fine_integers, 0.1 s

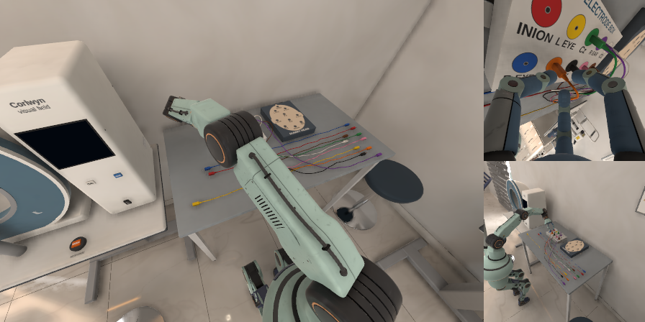R 610 36 85, -2 -69 -73, 1 -73 69, 24, tips 0 -20 146, 17 10 147, -17 10 146. Base. Head -22 52. Camera 46 182 629, 57 -23 -79, -37 -93 0
60971,3610,8532,23830,49,-238,2365,0,-1973,14639,1698,986,14692,-1745,998,14623,0,0,0,-3823,9084

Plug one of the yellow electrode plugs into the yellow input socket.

60322,4966,9616,24024,59,-258,2392,0,-1929,14633,1643,990,14639,-1751,1015,14619,-1,-20,0,-3818,9083
